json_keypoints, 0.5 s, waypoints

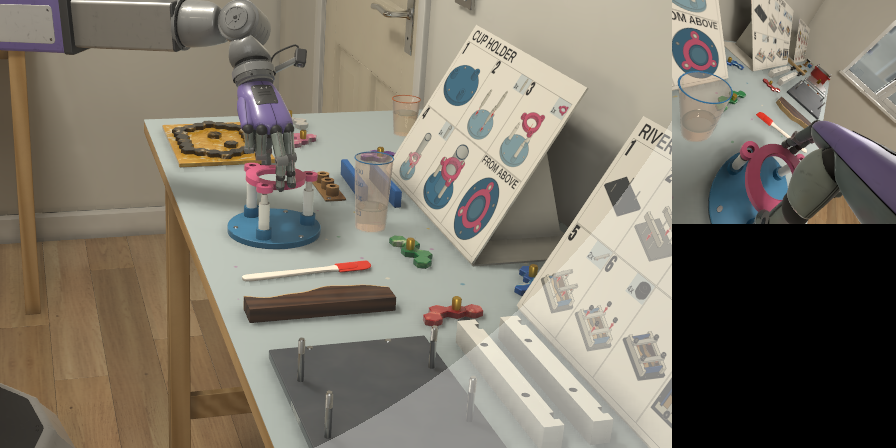R 718 -284 98, 3 0 -100, 37 -93 1, 84, tips 15 -3 122, 24 96 121, 6 97 123, -8 29 64, -17 31 57. Base. Camera 818 -1889 659, 0 93 -37, 100 2 4
{"arm": {"points": [714.6, -284.0, 217.9, 698.9, -235.2, 97.6, 736.9, -331.9, 98.2], "thumb": [14.8, -2.8, 122.1], "index": [23.9, 95.7, 121.5], "middle": [5.8, 96.5, 123.1], "ring": [-7.7, 28.9, 64.1], "little": [-17.0, 31.3, 56.6]}, "base": [0.0, 0.0, 0.000]}

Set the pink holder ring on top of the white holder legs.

{"arm": {"points": [712.5, -285.3, 198.6, 701.7, -243.1, 78.2, 733.9, -326.0, 79.1], "thumb": [16.8, 17.2, 122.1], "index": [23.1, 87.7, 123.5], "middle": [6.0, 86.8, 123.0], "ring": [-7.9, 29.1, 62.6], "little": [-16.4, 31.3, 57.4]}}
